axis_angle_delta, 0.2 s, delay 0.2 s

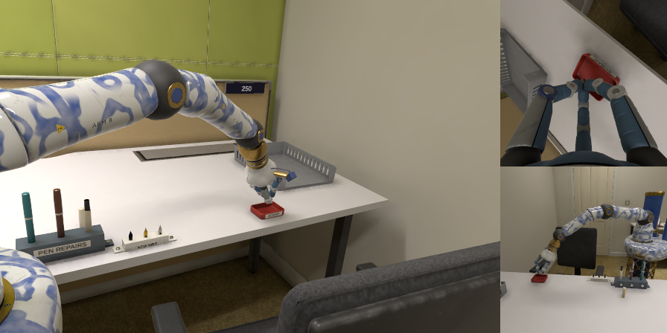R 705 -423 62, 46 -30 -84, -40 77 -50, 1, tips 0 -10 146, 8 4 147, -6 3 146. Base. Camera -268 -325 495, 94 -4 -34, -1 -100 9

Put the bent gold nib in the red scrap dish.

position: 0.0 0.0 -1.1; rotation: -0.57 -0.82 -0.04 0.1; gripper: 0.0; thumb: 0.1 1.0 -0.6; index: -1.1 -0.9 -0.7; middle: 0.4 -0.3 -0.2
base: 0.0 0.0 0.0
